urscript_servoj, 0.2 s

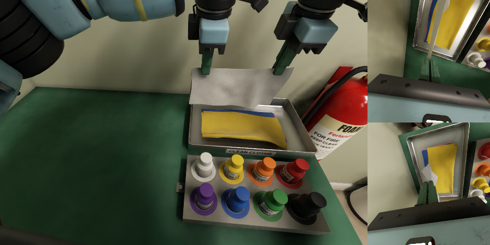R joints 141 26 -88 75 -82 97 -48, 617 -153 196, 13 3 -99, -98 -14 -13, 2. L joints 140 9 -85 71 95 -100 -19, 588 22 196, 15 2 -99, -98 -14 -15, 2. Torso joints 298. Base. Head 10 48. Camera 225 13 396, 66 12 -74, 17 -98 0
servoj([2.4624, 0.4542, -1.5273, 1.3159, -1.4375, 1.7014, -0.8332]) # right
rq_move(251) # right
servoj([2.4501, 0.1566, -1.4765, 1.2402, 1.6533, -1.7443, -0.3370]) # left
rq_move(250) # left
set_torso([0.298])
set_base([0.000, 0.000, 0.0000])
set_head([0.1746, 0.8394])

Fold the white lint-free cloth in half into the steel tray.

servoj([2.4631, 0.4517, -1.5286, 1.3138, -1.4387, 1.7032, -0.8326]) # right
servoj([2.4496, 0.1590, -1.4762, 1.2424, 1.6531, -1.7439, -0.3376]) # left
set_base([0.003, -0.002, -0.0343])
set_head([0.1735, 0.8394])
